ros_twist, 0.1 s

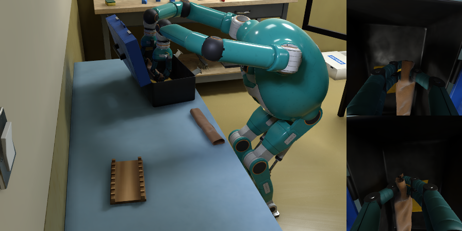R 582 -232 93, 7 1 -100, -99 -11 -7, 0, tips 0 -11 145, 12 3 147, -12 3 147. L 561 -40 95, 7 1 -100, 99 11 7, 0, tips 0 12 145, 12 -3 147, -12 -2 146. Base. Camera 879 1451 788, -21 -84 -51, -97 25 0

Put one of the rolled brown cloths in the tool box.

right_twist: {linear: {x: 0.000, y: 0.003, z: -0.061}, angular: {x: 0.00, y: 0.00, z: 0.00}}
right_gripper: {position: 0.000}
right_thumb: {thumb_x: 0.000, thumb_y: 0.000, thumb_z: 0.000}
right_index: {index_x: 0.000, index_y: 0.000, index_z: 0.000}
right_middle: {middle_x: 0.000, middle_y: 0.000, middle_z: 0.000}
left_twist: {linear: {x: 0.001, y: 0.001, z: -0.059}, angular: {x: 0.00, y: 0.00, z: 0.00}}
left_gripper: {position: 0.000}
left_thumb: {thumb_x: 0.000, thumb_y: 0.000, thumb_z: 0.000}
left_index: {index_x: 0.000, index_y: 0.000, index_z: 0.000}
left_middle: {middle_x: 0.000, middle_y: 0.000, middle_z: 0.000}
cmd_vel: {linear: {x: 0.000, y: 0.000}, angular: {z: 0.00}}
